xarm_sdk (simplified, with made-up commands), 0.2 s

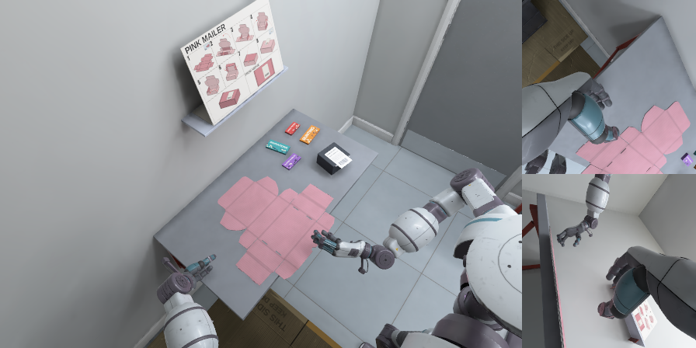R 510 -122 957, 99 -6 -13, 13 73 67, 58, tips 22 18 153, 30 96 155, 6 96 154. L 795 247 940, -2 -93 -37, -28 -35 90, 53, tips 22 -23 153, 30 -94 154, 6 -97 154. Base. Camera 265 448 2212, 41 -42 -81, -76 -64 -5
right.set_servo_cartesian([509.9, -121.9, 956.6, 101.1, 47.2, 94.8])
right.set_gripper_position(415)
right.move_thumb(21.6, 17.9, 153.4)
right.move_index(29.7, 96.4, 154.6)
right.move_middle(6.0, 96.4, 154.5)
left.set_servo_cartesian([794.6, 247.4, 939.8, 112.2, -14.8, -7.0])
left.set_gripper_position(378)
left.move_thumb(21.6, -22.5, 153.0)
left.move_index(30.1, -94.4, 154.3)
left.move_middle(6.1, -97.2, 154.2)
base.move(0.0, 0.0, 0.0)

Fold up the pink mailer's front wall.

right.set_servo_cartesian([490.9, -112.5, 931.2, 107.4, 24.4, 94.1])
right.set_gripper_position(367)
right.move_thumb(21.6, 21.9, 153.4)
right.move_index(29.7, 92.4, 154.6)
right.move_middle(6.0, 93.0, 154.5)
left.set_servo_cartesian([794.6, 247.0, 940.8, 112.1, -14.8, -6.9])
left.set_gripper_position(397)
left.move_thumb(21.3, -20.2, 153.2)
left.move_index(30.1, -96.0, 154.5)
left.move_middle(6.1, -97.0, 154.0)
base.move(-0.1, 0.0, 0.0)
